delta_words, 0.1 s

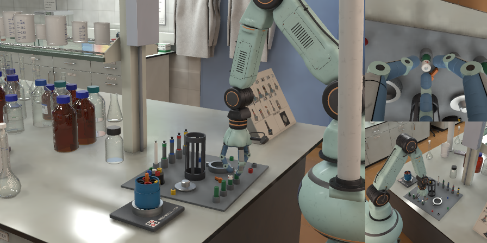R 185 587 1487, 0 100 0, -76 0 -65, 24, tips 0 -20 146, 18 10 146, -18 10 146. Base. Camera 1446, 0 27 96, 100 -1 0

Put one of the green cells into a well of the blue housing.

R right 0 close 6t500505500i496498500m504498500 B500500500
